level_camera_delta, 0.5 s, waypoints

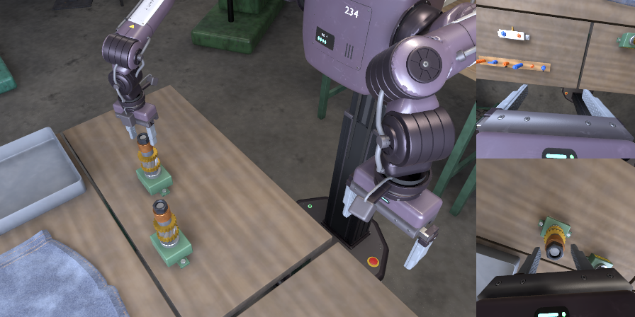R -308 796 860, 0 100 0, 90 0 -44, 60. L 196 547 355, 0 100 0, -61 0 79, 110. Base. Camera 993, -3 72 69, 100 4 0

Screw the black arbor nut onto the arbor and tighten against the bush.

R503476503500500500500 L500500501500500500500 B500500500
